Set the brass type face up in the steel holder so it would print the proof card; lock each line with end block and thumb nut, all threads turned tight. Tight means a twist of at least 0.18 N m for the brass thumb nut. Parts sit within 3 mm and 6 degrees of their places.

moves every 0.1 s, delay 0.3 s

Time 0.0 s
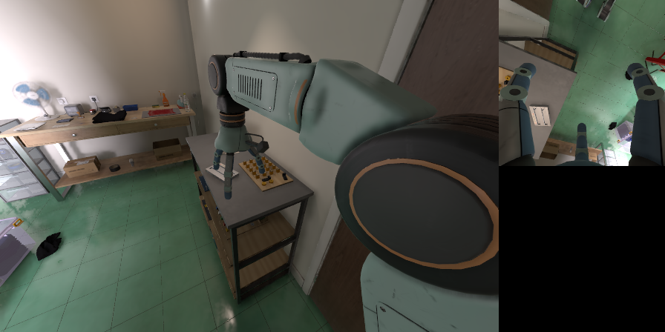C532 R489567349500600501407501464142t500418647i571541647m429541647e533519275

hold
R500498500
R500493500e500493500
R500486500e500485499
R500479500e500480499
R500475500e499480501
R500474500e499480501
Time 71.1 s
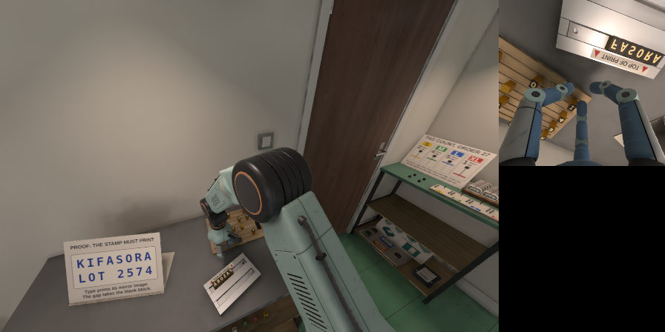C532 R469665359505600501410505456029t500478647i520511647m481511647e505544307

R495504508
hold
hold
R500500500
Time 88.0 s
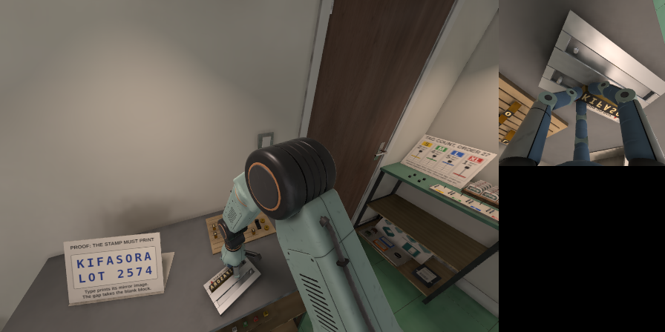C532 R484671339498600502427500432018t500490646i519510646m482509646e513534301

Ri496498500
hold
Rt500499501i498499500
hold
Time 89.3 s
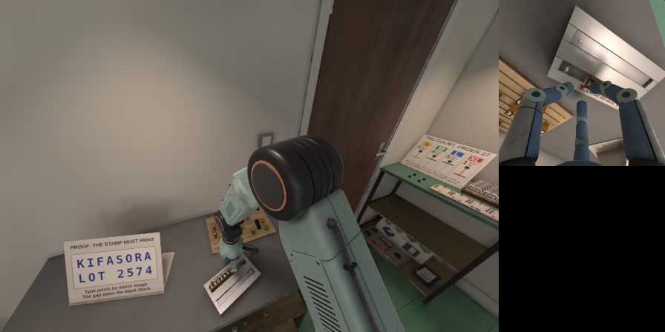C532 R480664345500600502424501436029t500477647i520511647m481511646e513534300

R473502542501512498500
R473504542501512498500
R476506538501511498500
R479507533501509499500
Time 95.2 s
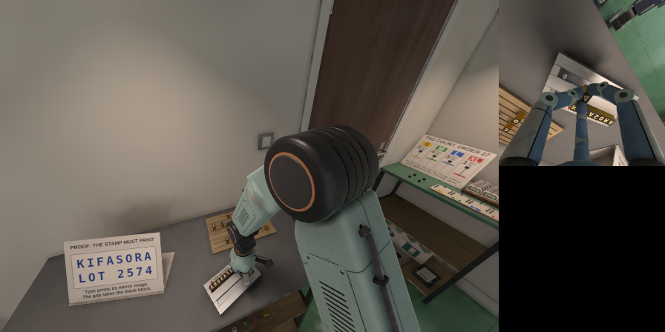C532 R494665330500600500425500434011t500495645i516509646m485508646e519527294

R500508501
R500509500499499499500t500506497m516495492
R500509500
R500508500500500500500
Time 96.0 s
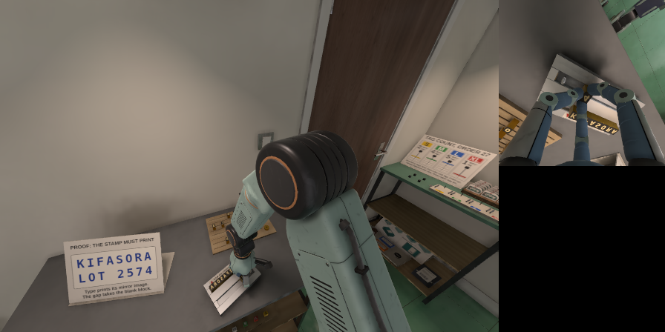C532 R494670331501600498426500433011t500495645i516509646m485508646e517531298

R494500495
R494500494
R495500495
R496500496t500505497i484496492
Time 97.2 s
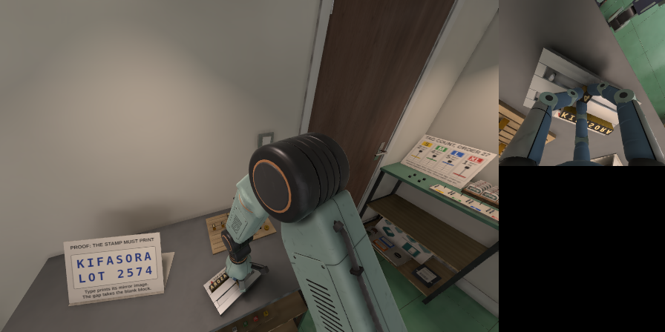C532 R490671328501600499426500433013t500493646i517509646m484508647e514531297

Rt500487501i507504500m494504500
Rt500490501i503502501m498502500
Ri498499501m502500500
Ri496498500
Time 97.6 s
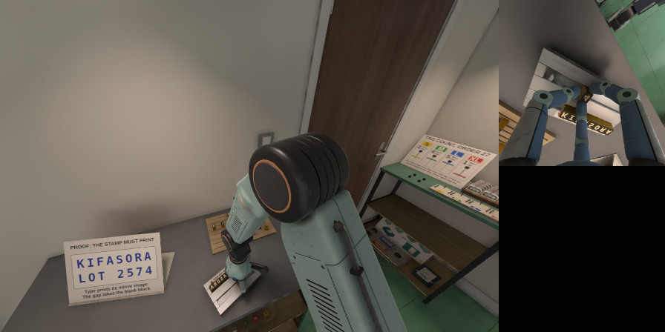C532 R490671328501600498426500433031t500481646i523513646m478512646e514531297

hold
Ri498499500
hold
hold
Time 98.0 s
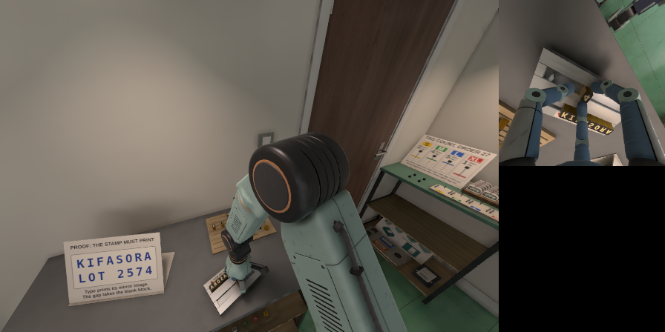C532 R490671328501600498426500433029t500478646i520511646m481512646e514531297

R500495501
R500490503
R501485509500501500500
R502483517500503499500
R502487530501504499500
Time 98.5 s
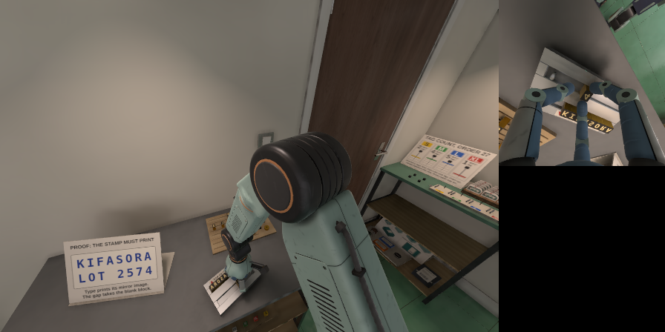C532 R490669328501600499426500433028t500478646i519511647m481512646e515530296

R503492542501505499500
R504497550501507499500
R504499556501508499500
R504500558501508499500
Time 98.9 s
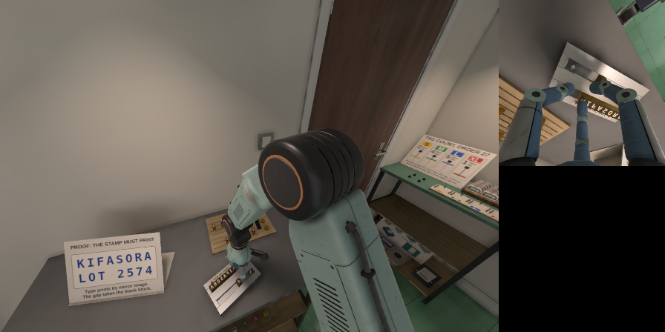C532 R491664340502600499423501437028t500478646i519511647m481512646e518530298

R505500557502508499500
R505500558502508499500
R504501558502507499500
R504502557502507499500
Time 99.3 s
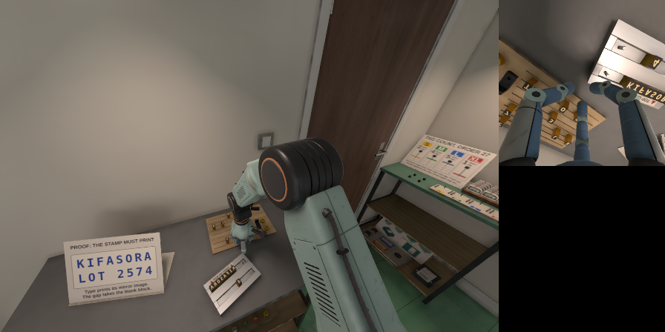C532 R494663365503600500415503447028t500478646i519511647m481512646e518539309

R504504556502508499500
R504506552502507499500
R504507545502506499500
R502507534502504499500
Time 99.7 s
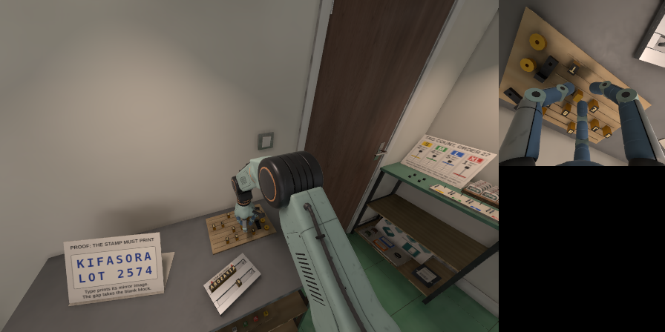C532 R496664390505600501410505457028t500478646i519511647m481512646e518553322

R501506522502503500500
R501504511
R500501504
hold
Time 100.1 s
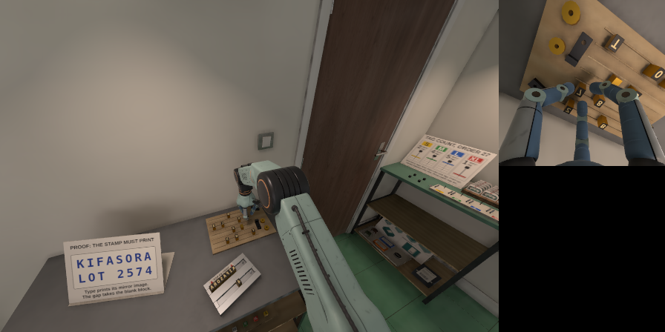C532 R497667405506600502407507463028t500478646i519511647m481512646e518565329

R499500500
hold
hold
R501502499
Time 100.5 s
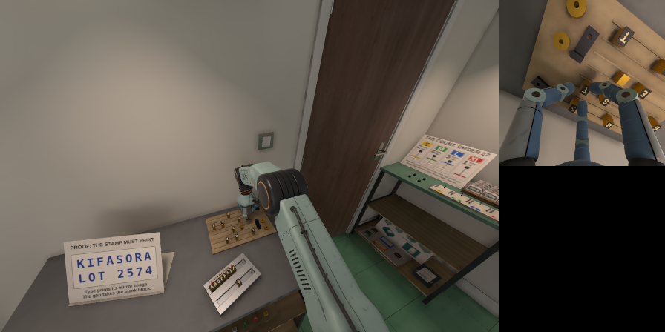C532 R497667406506600503407507464028t500478646i519511647m481512646e518566330

R501504499
R501507499
R500509499
R500508499
R500505500
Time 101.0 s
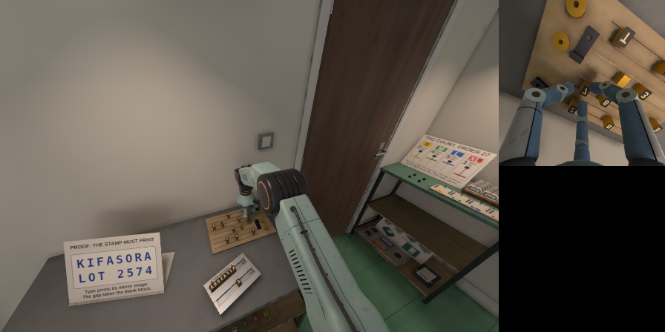C532 R497669406506600503407507463028t500478646i519511647m481512646e518567330

hold
R500501500
hold
hold
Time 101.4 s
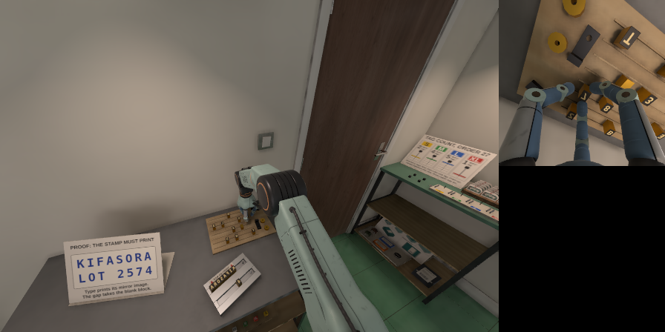C532 R497672405506600503407507463028t500478646i519511647m481512646e518568331

Rt500505500i496498500m503497500
hold
Rt500505500i496497500m504497500
Rt500505500i499500500m500501500
Rt500505500m500501500
Rt500505500
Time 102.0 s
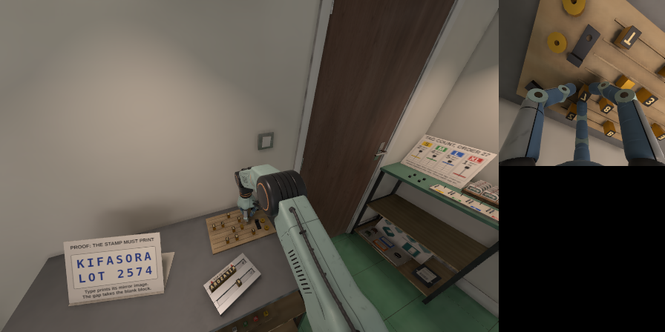C532 R497672405506600503407507463021t500483647i517509647m483509647e518568331

Rt500505500
Rt500505500
Rt500505500
Rt500501500i498499500
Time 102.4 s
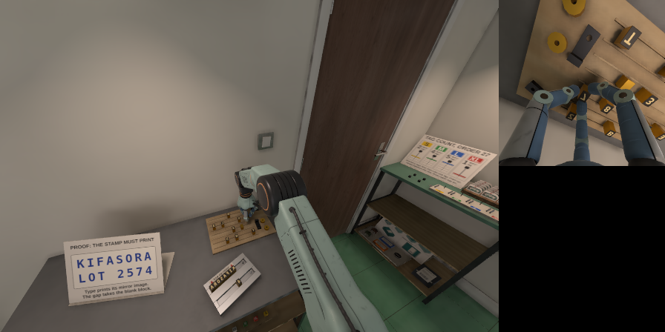C532 R497672405506600503407507463018t500489647i517510647m482510647e518568331

Rt500503498i493496497m507496497
Rt500507495i488493493m512493494
R500499500t500510494i485491492m515492492
R500494500t500509495i486493493m514493493
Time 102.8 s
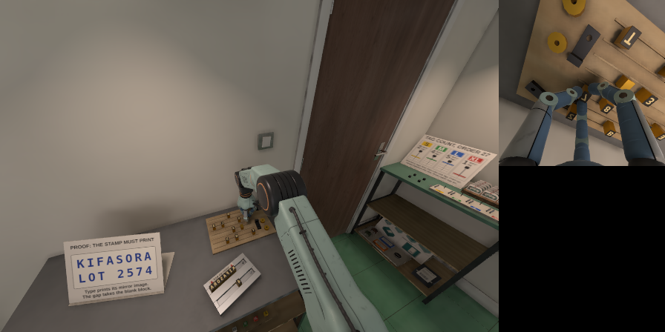C532 R497672405506600503407507463015t500492647i516509647m483510647e518568331

R500488499
R500483496
R500480491500499500500
R499484480499497500500t500508496
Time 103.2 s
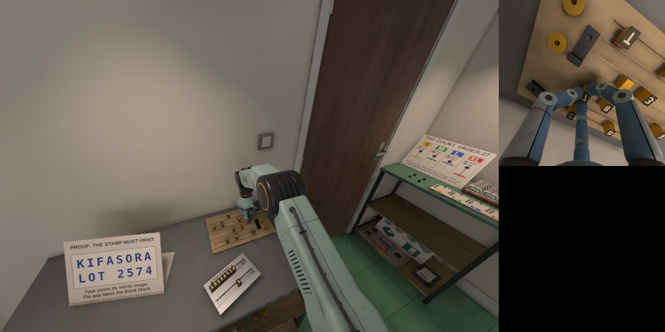C532 R497670405506600503407507463012t500494645i515508646m484509646e518566330

R498490468499496500500
R498496456499494501500
R498498448499493501500
R498499442499492501500
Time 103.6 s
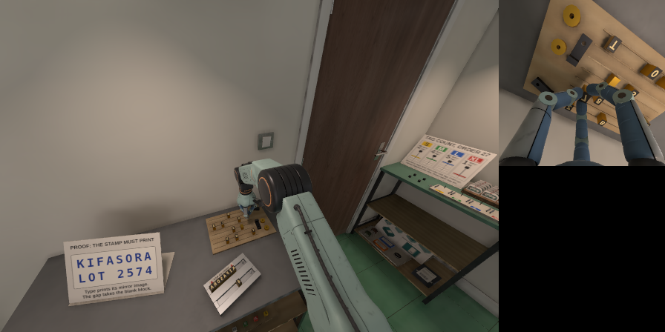C532 R497663399506600503408506461012t500494645i515508646m484509646e518556324

R498500441498492501500
R498500440498492502500
R498500440498492502500
R497501440498492501500
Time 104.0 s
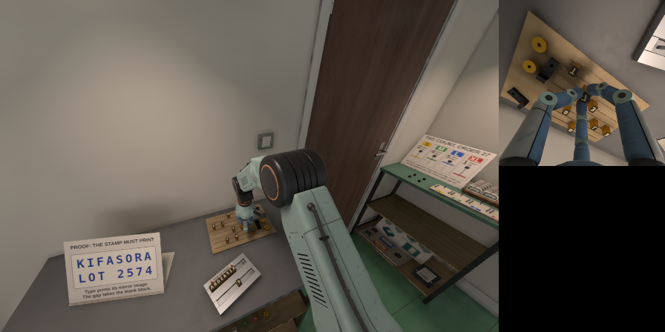C532 R496662373504600502414504450012t500494645i515508646m484509646e519541312

R497502442498492501500
R498503447499493501500
R499503454499494501500
R499503465499495501500
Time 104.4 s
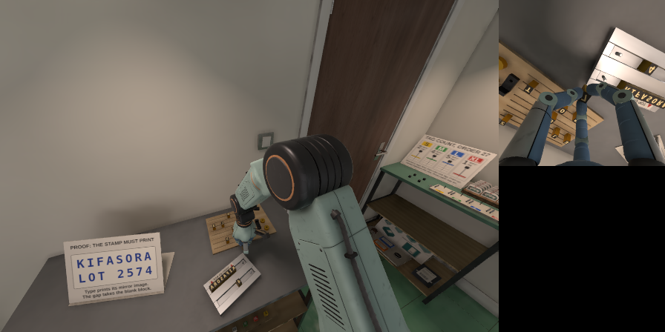C532 R494663347501600501420502439012t500494645i515508646m484509646e520531300

R499503478499497501500i486494493m514494493
R499502489
R499501496499499500500
hold
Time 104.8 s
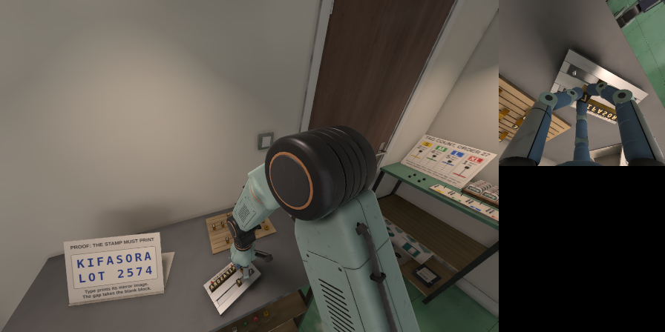C532 R494664332500600501425501434012t500494645i515508646m484509646e520527294

hold
hold
R501502500500500499500
R501505499501500497500
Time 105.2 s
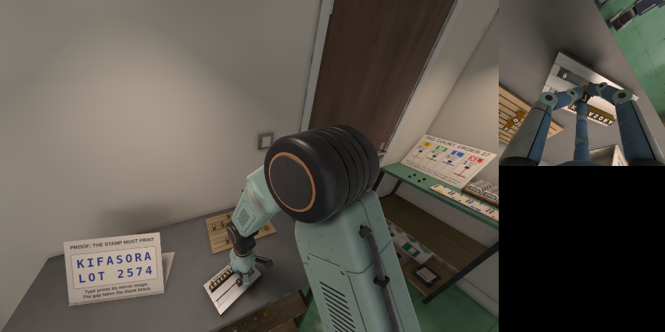C532 R493665330500600500426500433012t500494645i515508646m484509646e519527293

R500508499
R500510500
R500510500t500507496i485495493
R500508500
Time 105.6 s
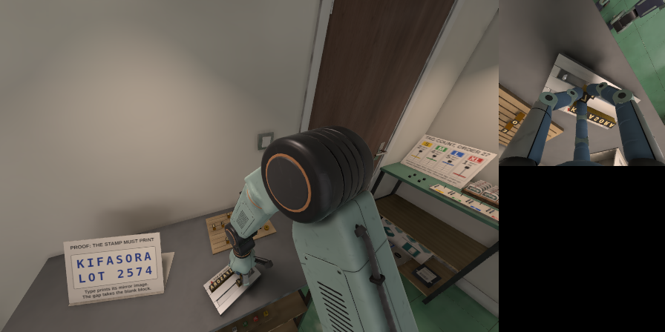C532 R494667330502600501426502433012t500494645i515508646m484509646e518528294

R500506500
R500505500
R499504498
R497501496
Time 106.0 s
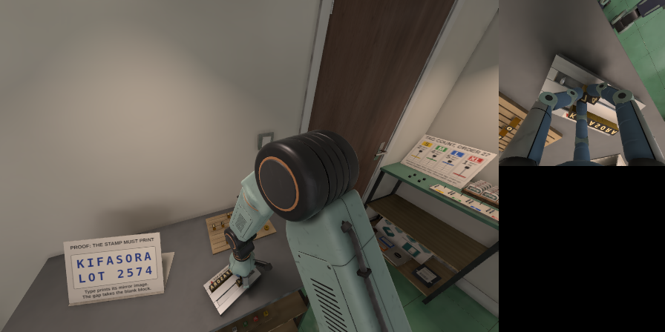C532 R494670330502600501426502433012t500494645i515509646m484509646e516530297

R494500494
R493500494
R495500495500500499500
R497500496m515495493
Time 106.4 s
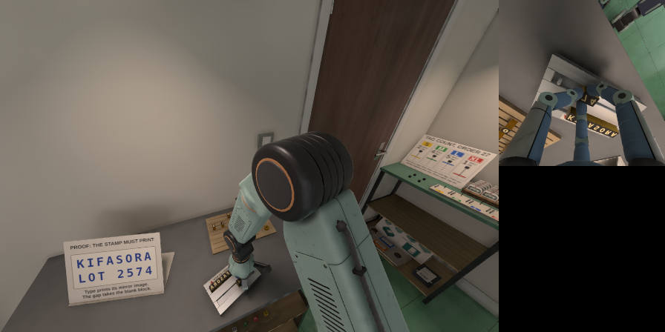C532 R492671329502600501426502433012t500494645i515509646m484509646e515531297

R498500498500500500500
hold
hold
Rt500505498i489495495m512496495
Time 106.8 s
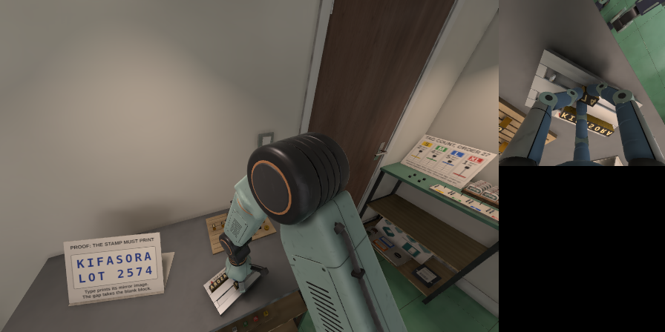C532 R490671327503600501426503433012t500494645i515509646m484509646e514531296

Rt500502499i496498498m504499498
Rt500499500i501501500m499500500
Rt500497500i503502500m497501500
Rt500495500i504503500m496502500
Rt500486500i506504500m494504500
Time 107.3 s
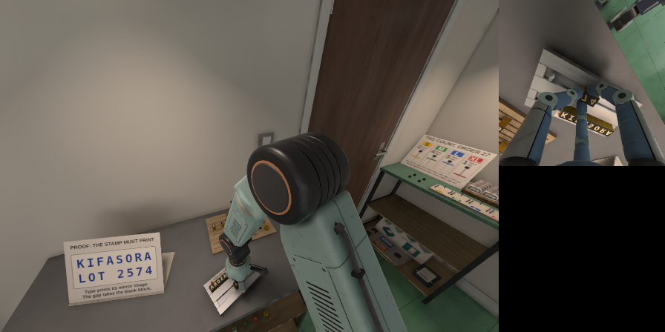C532 R490671327503600501426503433014t500493646i516509646m483510646e514531296

Rt500488501i503501500m496503500
Ri500499500m500501500
Rm503498500
Rt500499500
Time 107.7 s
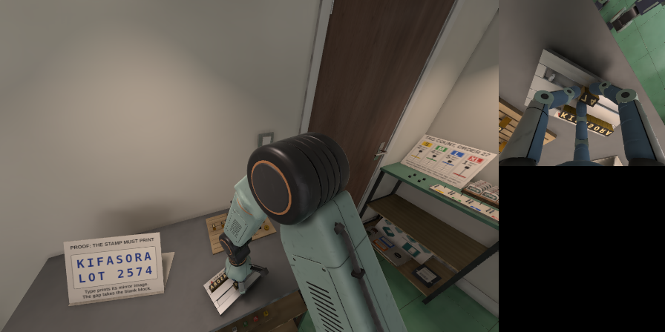C532 R490671327503600501426503433030t500481646i521512646m477513646e514531296

Rt500499500
hold
hold
R500495500
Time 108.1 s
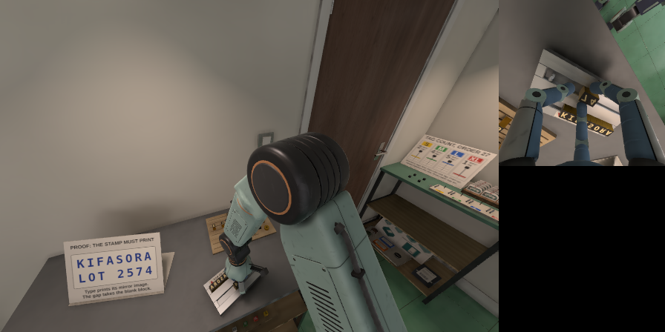C532 R490671327503600501426503433028t500478646i520511646m480511646e514531296

R499490501
R497485507500502500500
R495484515500504500500
R491487526501506499500
R487492535501508499500
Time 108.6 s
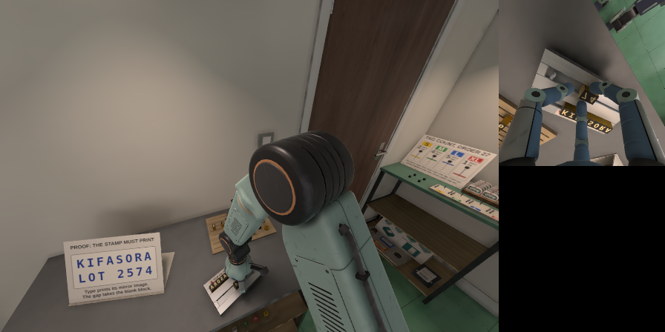C532 R490668328503600501425503433028t500478646i520511646m480511646e515529294

R484497542501509499500
R483500546501510499500
R482502547501511499500
R482504548501512499500
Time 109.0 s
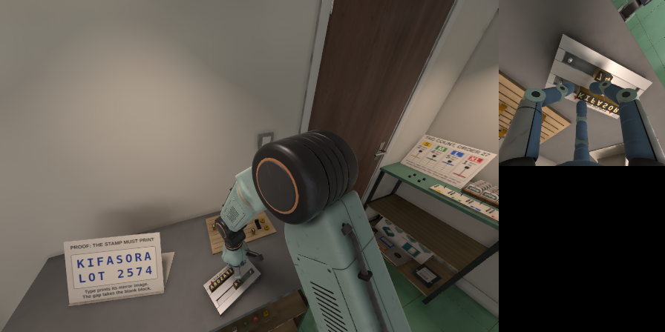C532 R486663340504600502419504441028t500478646i520511646m480511646e514532298

R485506543501510500500
R487507537502509500500
R490507528502506500500
R493506518501504500500
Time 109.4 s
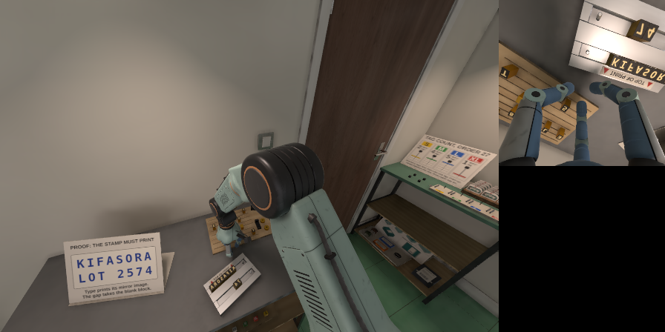C532 R478665362506600501410506457028t500478646i519511646m480511646e509543309

R496503509
R499501503501501500500
R500500501
hold
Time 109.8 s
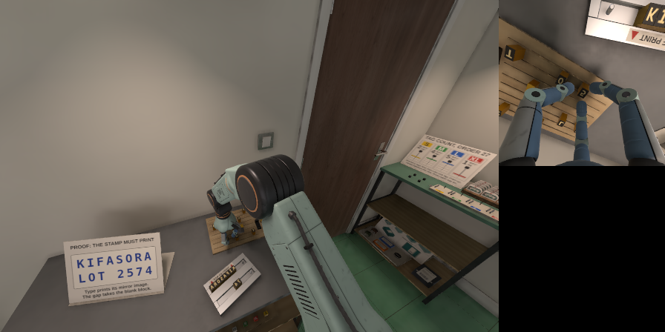C532 R474667371506600502407507463028t500478646i519511646m480511646e507549313

hold
hold
R500502499
R500505499500499500500
R500507499
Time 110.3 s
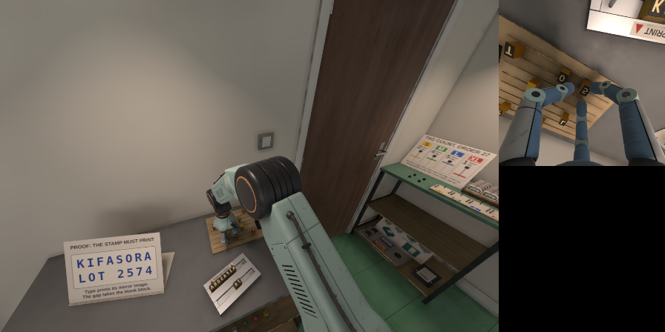C532 R474667372506600503407507464028t500478646i519511646m480511646e507549313

R500508500
R500508500
R500506500
R500503500
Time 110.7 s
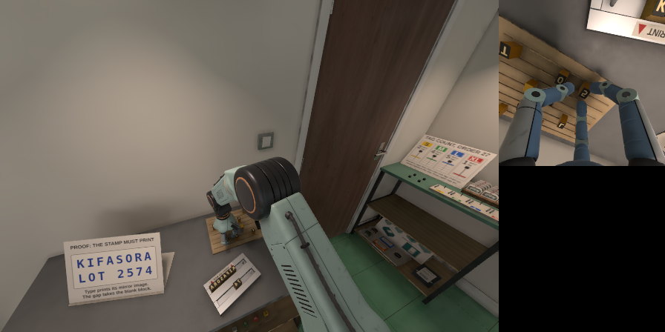C532 R474671371506600503407507463028t500478646i519511646m480511646e506550314

hold
hold
Rt500505500i496498500m504498500
hold
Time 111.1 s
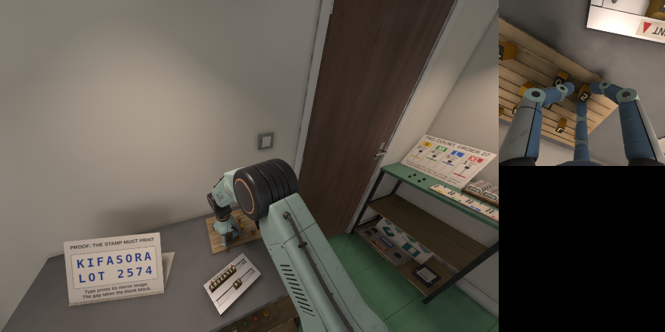C532 R474672371506600503407507463028t500478646i519511646m480511646e506551315

Rt500505500i496498500
Rt500505500i499500500m500501500
Rt500505500i500501500
Rt500505500m500501500
Rt500505500
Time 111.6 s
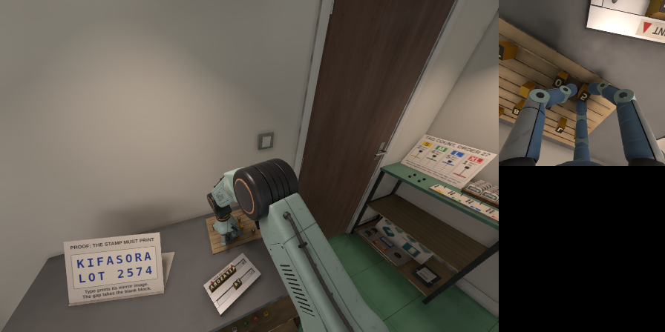C532 R474672371506600503407507463020t500484647i517509647m483509647e506551315

Rt500505500
Rt500505500
Rt500505500
Rt500502498i496497498m504498498
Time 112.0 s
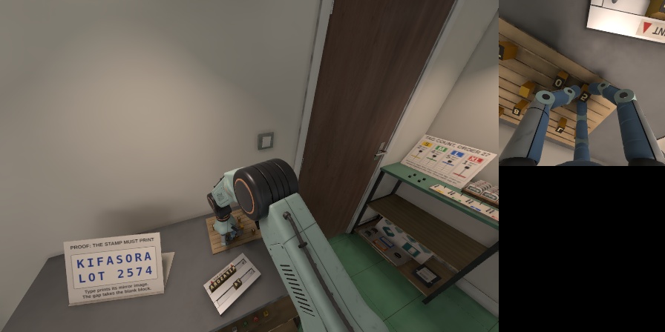C532 R474672371506600503407507463017t500491647i517510647m482510647e506551315

Rt500504497i491494496m509494496
Rt500507495i486492493m514492493
Rt500508495
R500499500
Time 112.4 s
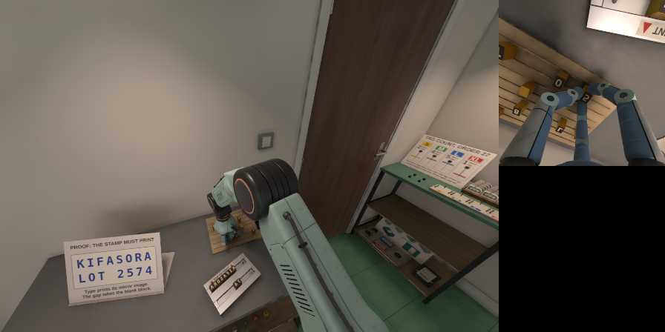C532 R474672371506600503407507463013t500494646i516509646m483509646e506551315

R500494500i487495494
R500489499
R502483496500499500500
R504480492499498500500t500507497
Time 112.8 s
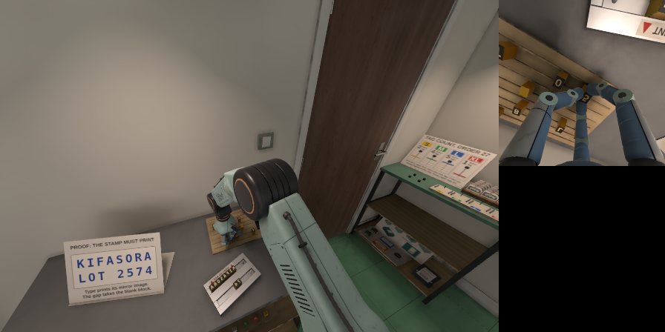C532 R474670371506600503407507463011t500495645i515508646m484508646e506551314

R508484484499496501500
R512490474499493501500
R518495463499491501500
R521499456499490502500
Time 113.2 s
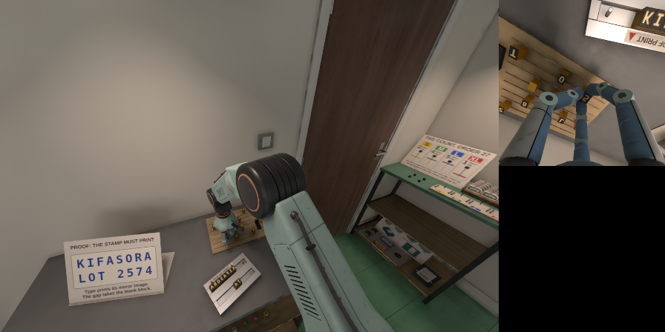C532 R476664368506600502409506460011t500495645i515508646m484508646e509545310

R523501452498488502500
R523502452498488502500
R521503456498489502500i486495493m514495493
R518503461499491501500
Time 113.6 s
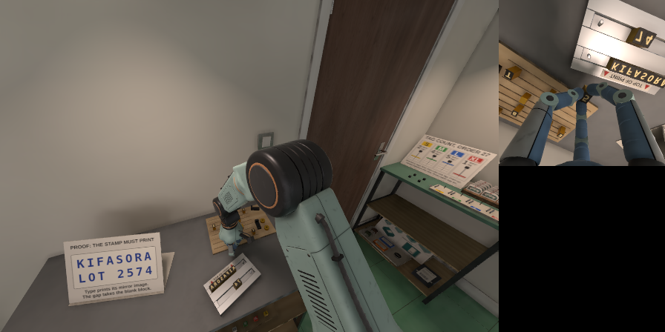C532 R485663349503600502416503446011t500495645i515508646m484508646e515534301

R513503471499493501500
R508503482499495501500
R504502491
R502500497
